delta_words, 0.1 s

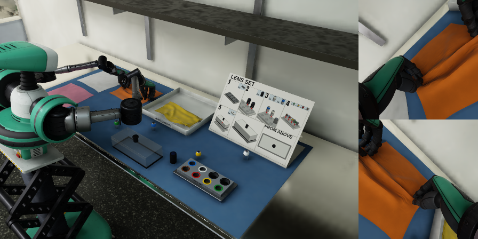R -196 886 1573, -1 100 6, 52 -5 85, 0, tips 15 37 126, 21 51 126, 4 52 127, -13 47 122, -28 49 109. L -336 890 1707, 7 100 4, -78 8 -62, 2, tips 16 -41 122, 21 -56 125, 4 -59 125, -13 -55 122, -27 -57 109. Base. Camera 906, 0 55 83, 100 0 0

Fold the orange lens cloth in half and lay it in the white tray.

R up 1 tipaway 0t501517495i499494498m501494497r500500500l500500500 L up 1 tipaway 0 close 2t500498499i500503499m500501499r500502500l500502500 B500500500
